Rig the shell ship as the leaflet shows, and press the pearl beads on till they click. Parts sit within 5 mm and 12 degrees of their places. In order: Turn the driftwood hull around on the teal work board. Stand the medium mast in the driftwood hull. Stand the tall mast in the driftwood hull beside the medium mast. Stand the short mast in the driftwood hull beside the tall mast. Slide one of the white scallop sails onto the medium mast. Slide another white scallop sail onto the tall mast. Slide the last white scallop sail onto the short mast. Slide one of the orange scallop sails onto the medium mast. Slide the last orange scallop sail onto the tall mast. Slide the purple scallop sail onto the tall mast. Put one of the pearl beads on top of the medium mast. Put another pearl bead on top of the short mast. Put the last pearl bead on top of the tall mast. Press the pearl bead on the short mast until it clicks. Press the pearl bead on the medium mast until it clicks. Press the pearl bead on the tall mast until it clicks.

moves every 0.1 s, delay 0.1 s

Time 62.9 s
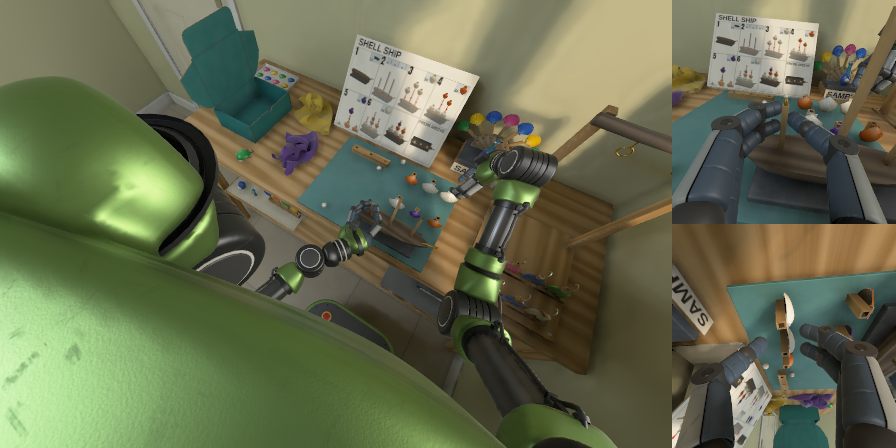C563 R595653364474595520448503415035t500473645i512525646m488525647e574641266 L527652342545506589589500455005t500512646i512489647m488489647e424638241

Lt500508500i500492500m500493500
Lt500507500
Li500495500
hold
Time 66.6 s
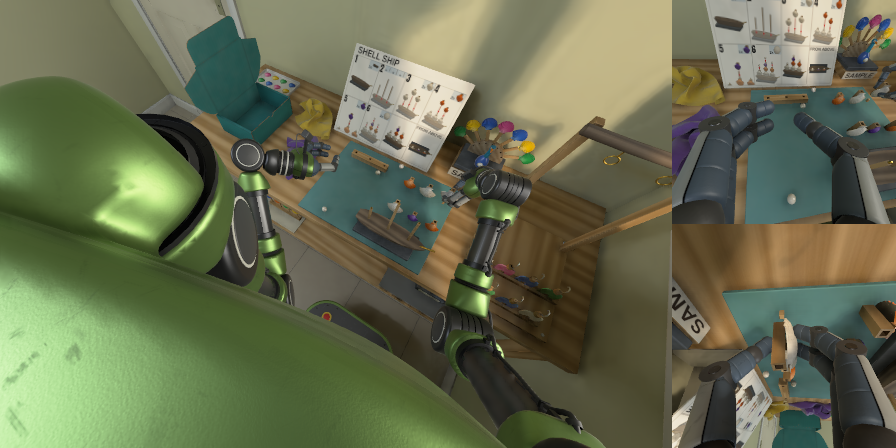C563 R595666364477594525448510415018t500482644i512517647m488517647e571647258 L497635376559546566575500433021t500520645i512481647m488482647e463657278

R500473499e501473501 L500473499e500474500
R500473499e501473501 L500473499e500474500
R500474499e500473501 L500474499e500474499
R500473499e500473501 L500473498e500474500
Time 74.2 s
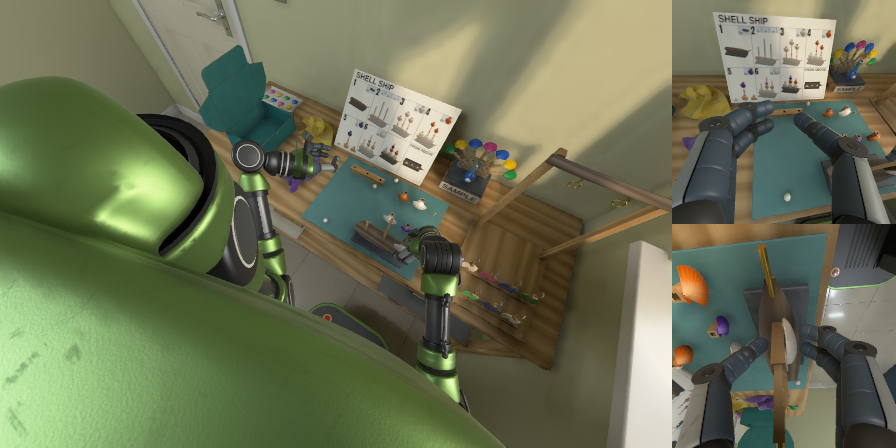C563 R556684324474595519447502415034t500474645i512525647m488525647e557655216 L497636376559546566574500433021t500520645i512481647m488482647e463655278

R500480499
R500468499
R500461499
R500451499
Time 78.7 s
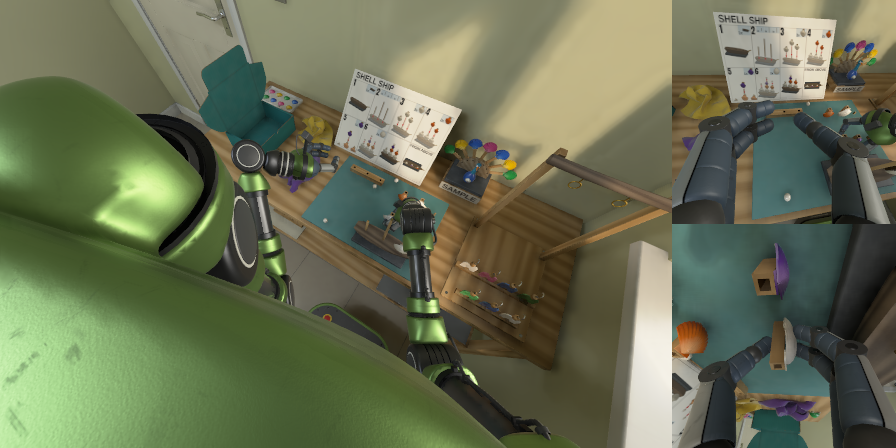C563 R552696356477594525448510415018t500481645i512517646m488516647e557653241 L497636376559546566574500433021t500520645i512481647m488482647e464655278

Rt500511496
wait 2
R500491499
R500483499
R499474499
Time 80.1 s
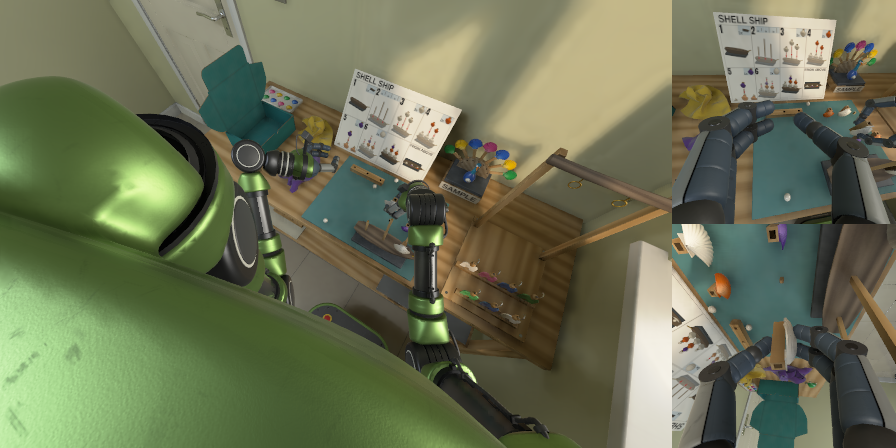C563 R548666355474591533448515416018t500481645i512517646m488516647e556652243 L497636376559546566574500433021t500520645i512481647m488482647e464655278

R490455474507500503500
R491464462507500503500
R491472453506500503500
R492478449506500503500
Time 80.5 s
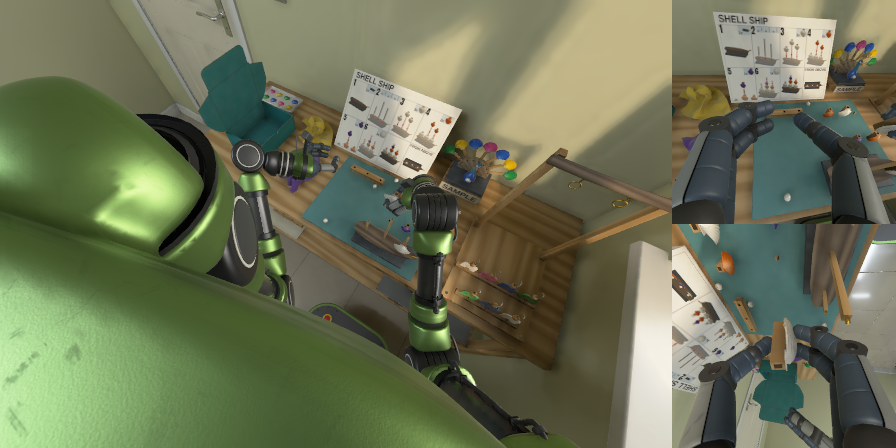C563 R544650348471587540447520418018t500481645i512517646m488516647e556653240 L497636375560546566574500433021t500520645i512481647m488482647e464655278

R493483450505500503500
R495492463504500502500
R497500477
R499503490
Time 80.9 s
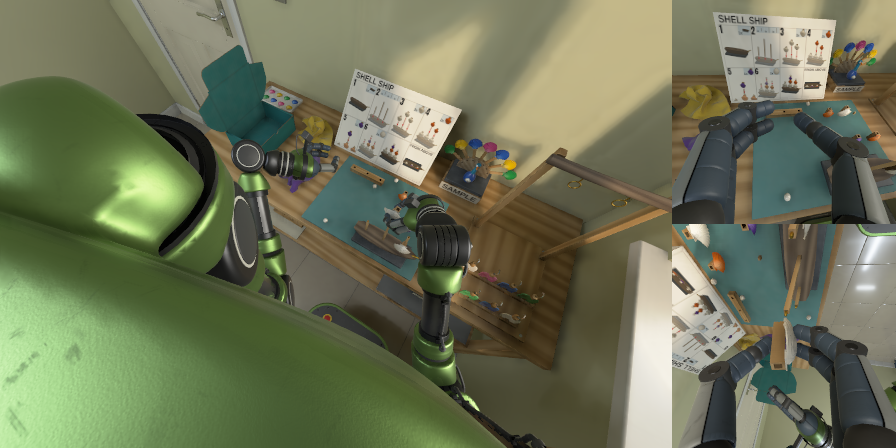C563 R542643332469583546446524419018t500481645i512517646m488516647e556655226 L497636376559546566574500433021t500520645i512481647m488482647e464655278

hold
hold
hold
hold
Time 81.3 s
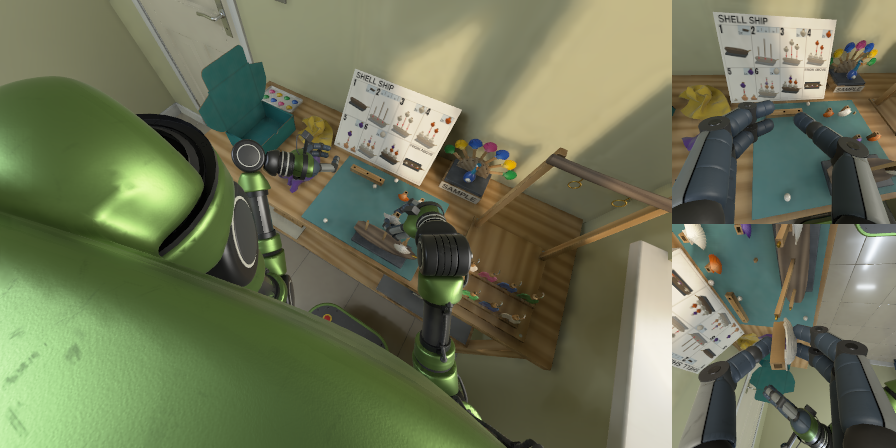C563 R541644330468583546446524419018t500481645i512517646m488516647e557655222 L497636376559546566574500433021t500520645i512481647m488482647e463655278

R501500499
R502502500
R503504502499499499500
R503505502
R503504501499499499500
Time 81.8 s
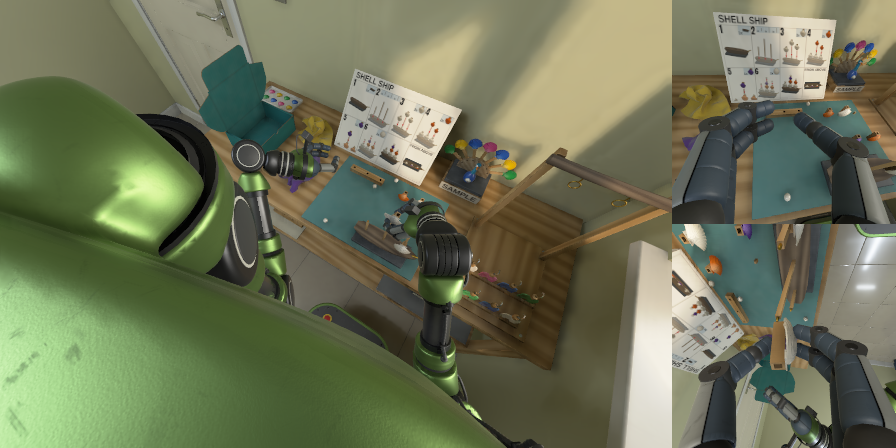C563 R542645330468583546446524419018t500481645i512517646m488516647e557655222 L497636376559546566574500433021t500520645i512481647m488482647e464655278

R502505499
R501505498499500500500
R500505498498500500500
R500504499495500499500
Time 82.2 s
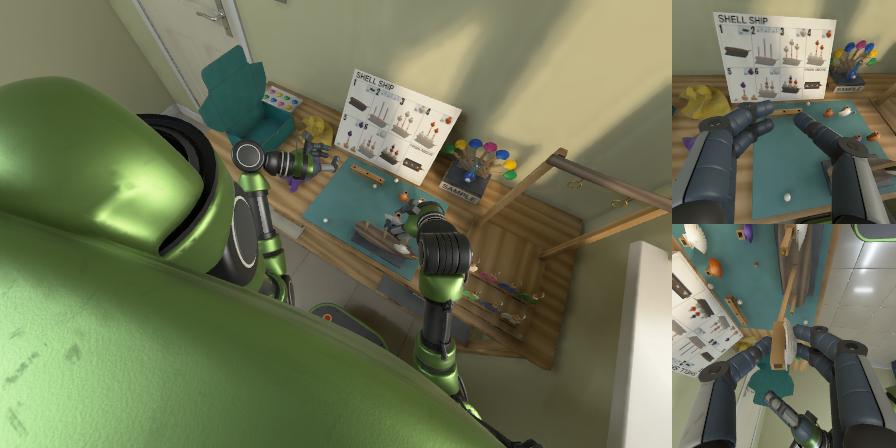C563 R543647330469584544447523418018t500481645i512517646m488516647e557655222 L497636376559546566574500433021t500520645i512481647m488482647e464655278

R499503501492500498500
R499502503489500498500
R498501505488500498500
R499501505488500497500
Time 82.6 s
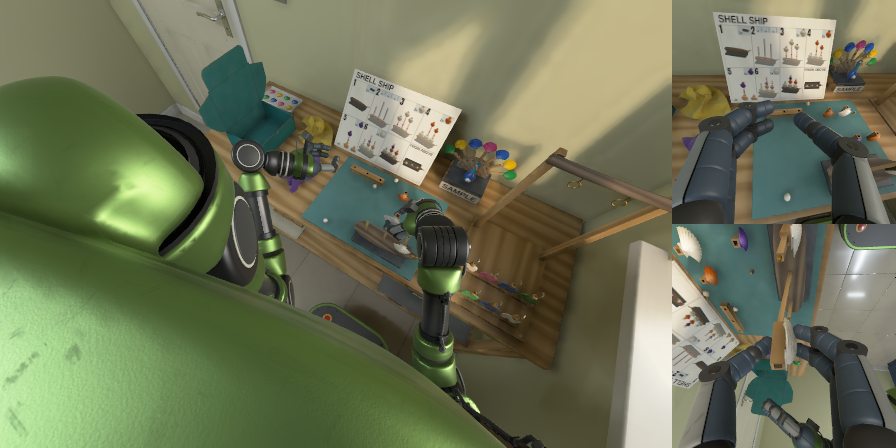C563 R543648331470588537447517417018t500481645i512517646m488516647e556655227 L497636376559546566574500433021t500520645i512481647m488482647e463655278

R499502504489500497500
R499503504489500498500
R499503503490500498500
R499502502492500498500
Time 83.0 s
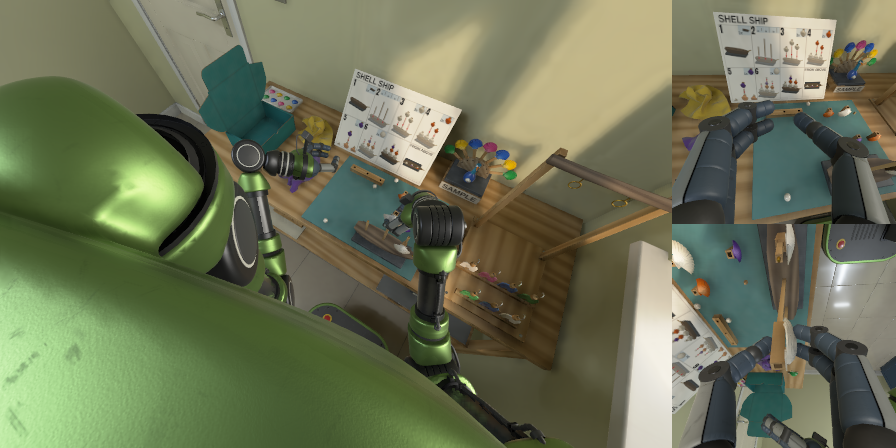C563 R542649332473593525448507415018t500481645i512517646m488516647e555654237 L497636376559546566574500433021t500520645i512481647m488482647e464655278

R500501501496500499500
hold
hold
hold
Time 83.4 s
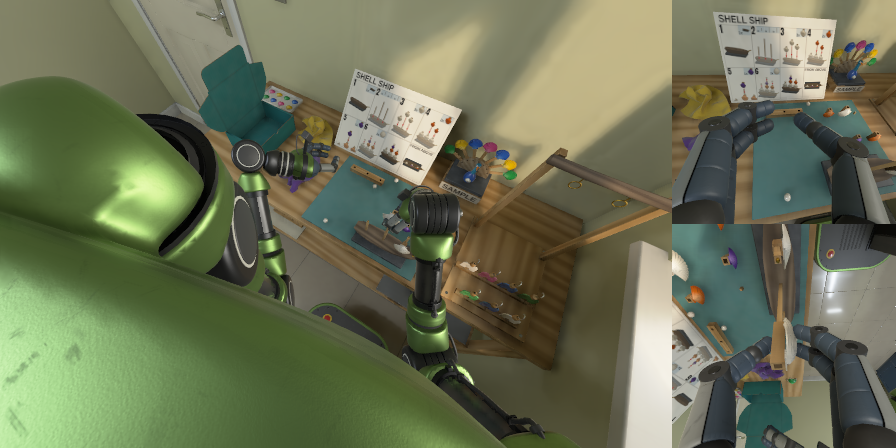C563 R542650333475595518448502415018t500481645i512517646m488516647e555653242 L497636376559546566574500433021t500520645i512481647m488482647e464655278

R500507498
R500516498
R500528498
R499534498
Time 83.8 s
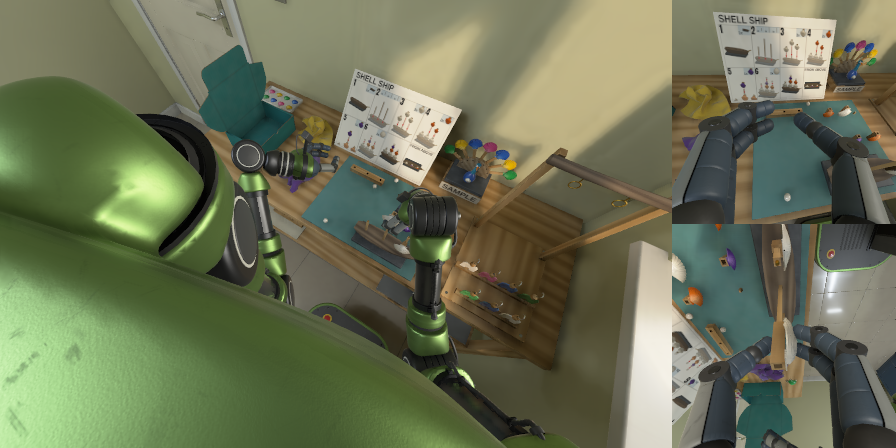C563 R542654333474595518448502415018t500481645i512517646m488516647e555653240 L497636376559546566574500433021t500520645i512481647m488482647e464655278

R499538498
R499539498
R500539499
R500539499
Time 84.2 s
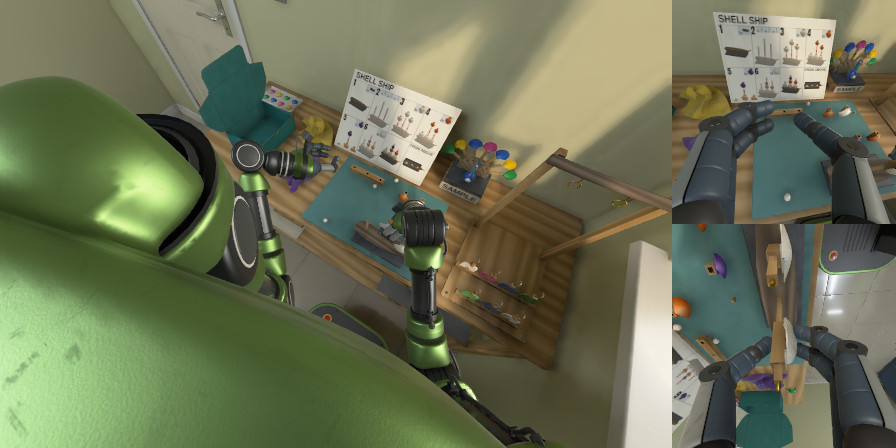C563 R542667333474595518448502415018t500481645i512517646m488516647e555654233 L497636376559546566574500433021t500520645i512481647m488482647e464655278

R500537498
R500534498
R500526498
R500519499t500508497i500492497m500492497
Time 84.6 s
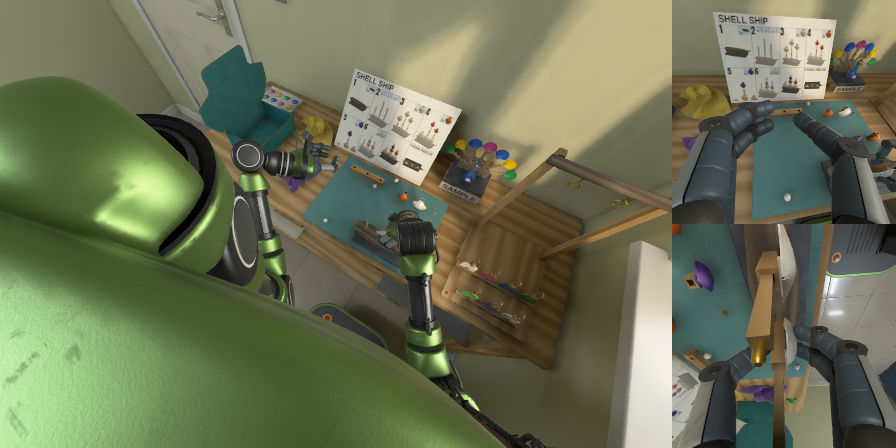C563 R542680333474595518448502415018t500481644i512517646m488516647e556655227 L497636376559546566574500433021t500520645i512481647m488482647e464655278

R500510499t500503499i500497499m500497499
Rt500499500i500501500m500501500
Rt500498500i500503500m500502500
Rt500497500i500504500m500503500
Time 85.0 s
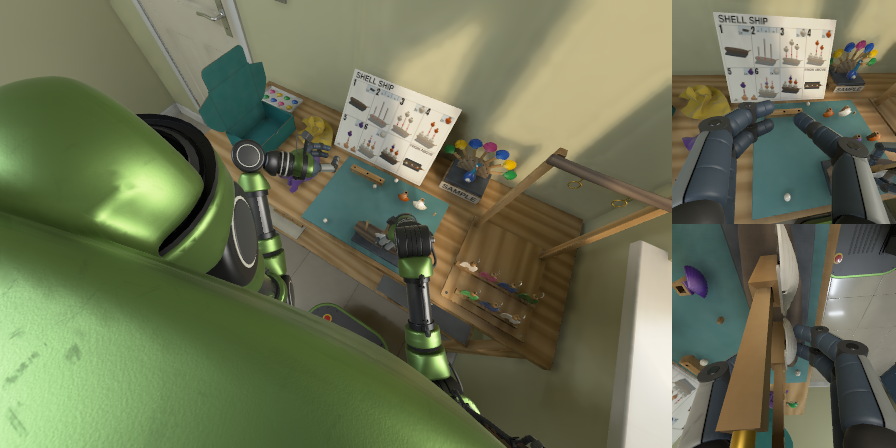C563 R542683333474595518448502415021t500480645i512518646m488517647e556655225 L497636376559546566574500433021t500520645i512481647m488482647e464655278

Rt500496500i500504500m500504500
Rt500495500i500505500m500507500
Rt500497501i500504500
Rt500498501
